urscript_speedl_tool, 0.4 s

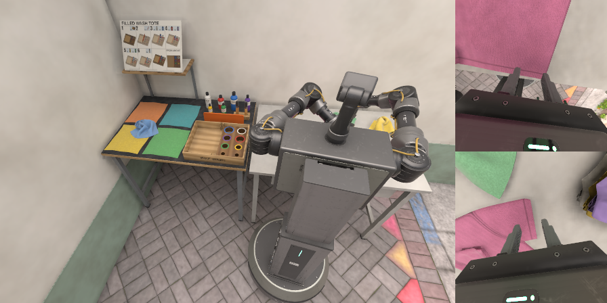R 650 1023 1009, 0 100 -1, 76 0 -65, 42. L 491 1025 759, -1 100 0, 97 1 -25, 44. Base. Camera 1855, -4 74 67, 100 6 0

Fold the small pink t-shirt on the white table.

speedl(in_tool([0.024, -0.008, 0.032, 0.00, 0.01, 0.06]), a=5) # right
rq_move(157) # right
speedl(in_tool([0.003, 0.034, 0.029, 0.00, 0.00, 0.00]), a=5) # left
rq_move(154) # left
set_base([0.000, 0.000, 0.000])
